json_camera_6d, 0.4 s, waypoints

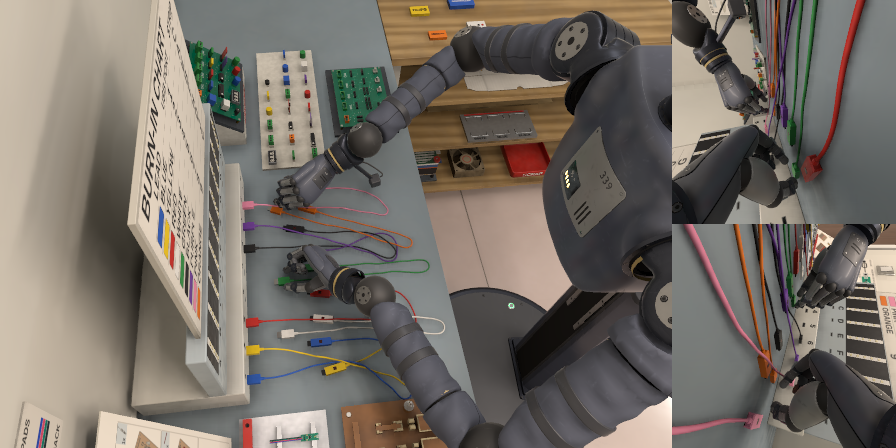R -119 -65 1173, -79 9 60, -32 78 -54, 11, tips 15 29 124, 15 66 126, 6 43 74, -10 40 66, -22 39 59. L -95 108 1075, -83 34 45, 9 86 -49, 10, tips 16 -29 124, 15 -65 125, 6 -43 74, -10 -40 66, -22 -39 59. Base. Camera 992, 2 -53 -85
{"right": {"position": [-0.119, -0.065, 1.173], "rotation": [0.521, 0.616, 0.591, -0.316, 0.782, -0.537], "gripper": 0.011, "thumb": [0.015, 0.029, 0.124], "index": [0.015, 0.066, 0.126], "middle": [0.006, 0.043, 0.074], "ring": [-0.010, 0.040, 0.066], "little": [-0.022, 0.039, 0.059]}, "left": {"position": [-0.095, 0.108, 1.075], "rotation": [0.553, 0.369, 0.747, 0.090, 0.865, -0.494], "gripper": 0.010, "thumb": [0.016, -0.029, 0.124], "index": [0.015, -0.065, 0.125], "middle": [0.006, -0.043, 0.074], "ring": [-0.010, -0.040, 0.066], "little": [-0.022, -0.039, 0.059]}, "base": [0.000, 0.000, 0.000]}

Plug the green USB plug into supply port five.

{"right": {"position": [-0.122, -0.039, 1.168], "rotation": [0.524, 0.611, 0.594, -0.309, 0.786, -0.535], "gripper": 0.011, "thumb": [0.015, 0.029, 0.124], "index": [0.015, 0.066, 0.125], "middle": [0.006, 0.044, 0.074], "ring": [-0.010, 0.040, 0.066], "little": [-0.021, 0.039, 0.059]}, "left": {"position": [-0.095, 0.117, 1.090], "rotation": [0.552, 0.372, 0.747, 0.083, 0.866, -0.493], "gripper": 0.010, "thumb": [0.016, -0.029, 0.124], "index": [0.015, -0.064, 0.125], "middle": [0.006, -0.043, 0.074], "ring": [-0.010, -0.040, 0.066], "little": [-0.022, -0.039, 0.059]}, "base": [0.000, 0.000, 0.000]}
